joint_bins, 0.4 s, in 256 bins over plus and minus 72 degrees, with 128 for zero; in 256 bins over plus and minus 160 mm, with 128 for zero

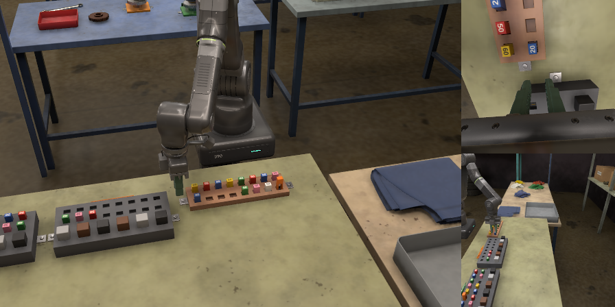R joints 24 34 98 0 49 -113, 432 -236 77, 0 0 -100, 100 -1 0, 21. Torso joints 510. Base. Camera 1478 -339 971, -78 18 -60, 23 97 0

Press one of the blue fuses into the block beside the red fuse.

119 127 136 128 121 137 48 128 128 128 128
